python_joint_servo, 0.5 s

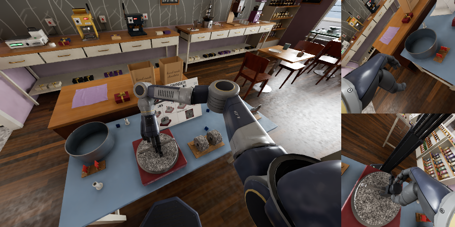R joints 5 88 -95 63 123 -103 -119, 406 -7 202, 0 0 -100, -100 1 0, 39, tips 15 19 124, 24 74 125, 7 73 125, -10 40 66, -22 39 60. L joints 95 76 -57 68 90 -90 -45, 372 600 285, -2 -1 -100, -97 25 2, 52, tips 15 -14 125, 24 -80 125, 6 -80 125, -10 -40 66, -22 -39 60. Torso joints 628. Base. Camera 111 -15 689, 67 -15 -73, -21 -98 0
right.servo_j([0.094, 1.538, -1.667, 1.107, 2.141, -1.806, -2.076])
right.gripper.move(0.039)
right.move_thumb(0.015, 0.019, 0.124)
right.move_index(0.024, 0.074, 0.125)
right.move_middle(0.007, 0.073, 0.125)
right.move_ring(-0.010, 0.040, 0.066)
right.move_little(-0.022, 0.039, 0.060)
left.servo_j([1.656, 1.329, -0.993, 1.191, 1.578, -1.564, -0.783])
left.gripper.move(0.052)
left.move_thumb(0.015, -0.014, 0.125)
left.move_index(0.024, -0.080, 0.125)
left.move_middle(0.006, -0.080, 0.125)
left.move_ring(-0.010, -0.040, 0.066)
left.move_little(-0.022, -0.039, 0.060)
torso.move(0.628)
base.move(0.000, 0.000, 0.000)

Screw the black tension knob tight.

right.servo_j([0.094, 1.539, -1.666, 1.108, 2.141, -1.806, -2.074])
right.gripper.move(0.017)
right.move_thumb(0.017, 0.047, 0.117)
right.move_index(0.022, 0.060, 0.123)
right.move_middle(0.005, 0.059, 0.121)
right.move_ring(-0.010, 0.040, 0.063)
right.move_little(-0.021, 0.039, 0.057)
left.move_middle(0.006, -0.081, 0.125)
left.move_ring(-0.011, -0.040, 0.066)
left.move_little(-0.021, -0.038, 0.060)
